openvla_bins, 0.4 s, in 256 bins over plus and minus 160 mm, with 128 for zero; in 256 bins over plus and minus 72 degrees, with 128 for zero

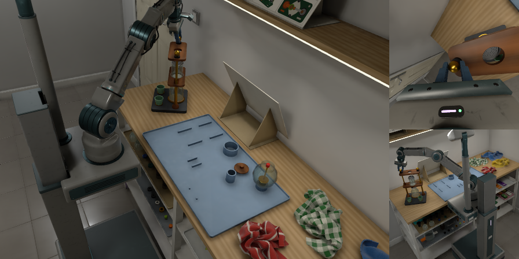R -85 -492 1665, 10 55 83, -23 82 -52, 28. Base. Camera 1024, 7 -78 -63

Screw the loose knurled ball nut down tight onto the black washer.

128 129 128 136 172 195 51 128 128 128
